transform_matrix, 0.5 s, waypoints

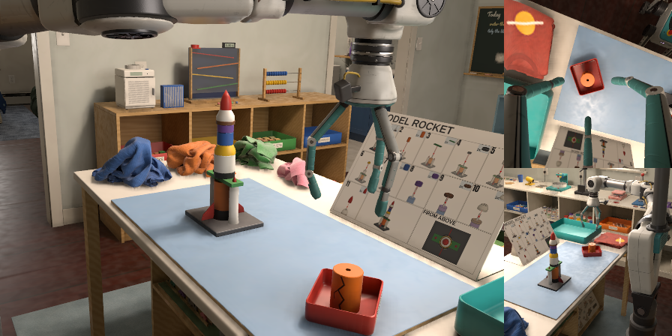R 543 -578 213, 0 1 -100, 20 98 1, 107, tips 0 -60 199, 52 30 199, -52 30 200. Camera -2 -1073 456, 55 79 -27, 83 -56 4
matrix: -0.980 0.201 -0.002 0.543 0.201 0.979 0.013 -0.578 0.004 0.012 -1.000 0.213; gripper: 0.107; thumb: 0.000 -0.060 0.199; index: 0.052 0.030 0.199; middle: -0.052 0.030 0.200

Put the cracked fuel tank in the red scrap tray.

done
